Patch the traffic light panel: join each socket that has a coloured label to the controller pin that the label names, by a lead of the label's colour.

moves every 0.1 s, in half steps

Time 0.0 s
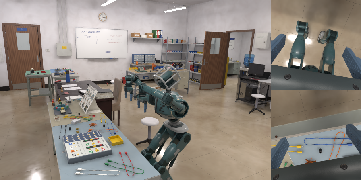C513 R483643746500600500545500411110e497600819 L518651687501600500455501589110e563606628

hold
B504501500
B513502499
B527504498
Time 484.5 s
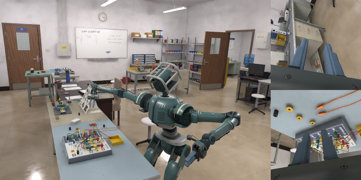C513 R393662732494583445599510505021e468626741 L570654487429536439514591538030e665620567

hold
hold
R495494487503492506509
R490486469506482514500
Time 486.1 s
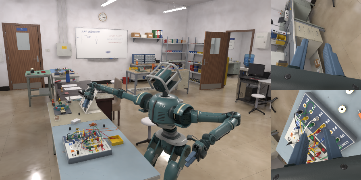C513 R388646680470584455514551585030e465627739 L570654487429536439514591538030e665620567

R514500426509458544500
R516508433506458544500
R518518448506460544500
R520528467507466545500
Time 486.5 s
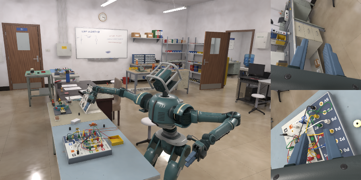C513 R391648667458575449472543586030e469624742 L570654486429536439514591538030e665620567

R518540498507476545500
R515550528509484541500e565456539
R515558560511494535500e569456534
R514560584514502529500e569458529
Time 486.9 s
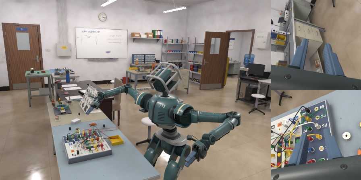C513 R395659675443565450454525585030e482615750 L570654487429536440514591538030e665620567

R517558603518508522500
R520552608520512516500
R522544608522514512500
R522542600522514509500
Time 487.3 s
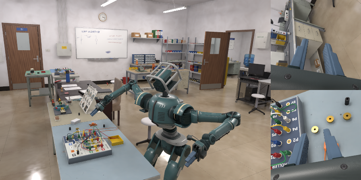C513 R399669695433564463458508590030e495606753 L570654487429536440514591538030e665620567

R508556568516510506500
R490578532509506503500
R475598504
R471602493
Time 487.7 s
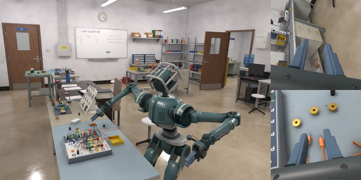C513 R398685704429564471462501593030e494615755 L570654487429536440514591538030e665620567

R477592490
R484578494
R493554499
R497534500
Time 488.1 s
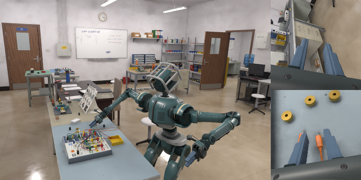C513 R394702703429564471462500592030e487627754 L570654487429536440514591538030e665620567

R500516500
R501506501
hold
hold
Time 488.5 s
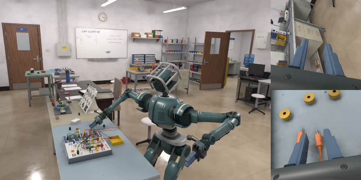C513 R394704703429564471462500593030e486628754 L570654487429536440514591538030e665620567

R500512500500504500500
R499524501
R497524500501502501500
R499520501
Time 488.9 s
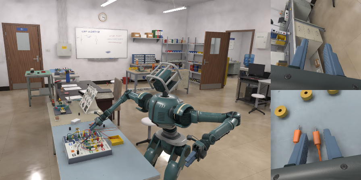C513 R394708703428564472464500593030e486631753 L570654487429536440514591538030e665620567

R500516500
R500514500
R500508500
hold
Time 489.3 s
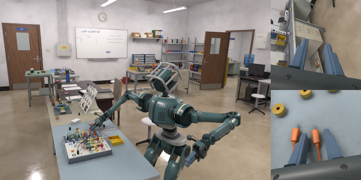C513 R394709703428564473464499593030e485633753 L570654486429536440514591538030e665620567

hold
R500506500500500497470
hold
hold
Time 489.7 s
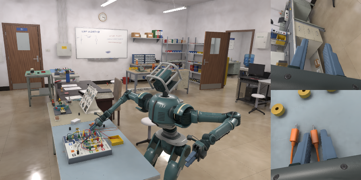C513 R394709703428564473464499593014e485632753 L570654487429536440514591538030e665620567

hold
hold
hold
R500496497
R500480497
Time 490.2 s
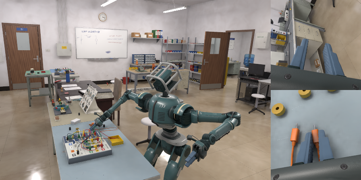C513 R394709703429564473464500593012e485632753 L570654487429536439514591538030e665620567

R504442498503500506500
R515400498508500512500
R528370496512500519500
R541362494517502526500
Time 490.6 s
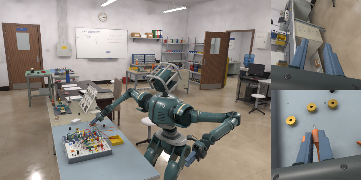C513 R397691702424560476464492593012e494626757 L570654487429536439514591538030e665620567

R542356493521504530500
R534354493522506532500
R524352495525508532500e536480506
R514350497525510532500
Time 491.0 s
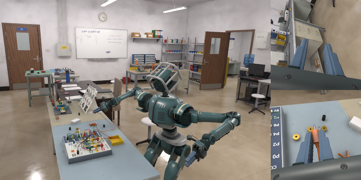C513 R405659701411544488473470591012e506623760 L570654487429536439514591538030e665620567

R507350498525510529500
R503352500524512525500
R503350500523514522500
R501352499522514518500
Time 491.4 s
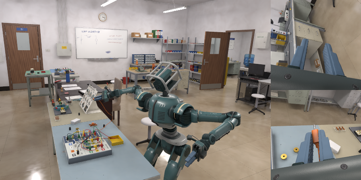C513 R406627701404528503488450586012e504619759 L570654487429536439514592538030e665620567

R500352500520512516500
R500352500519510512500e428498477
R501352499517508511500e414504469
R503356497517504511500e399512456
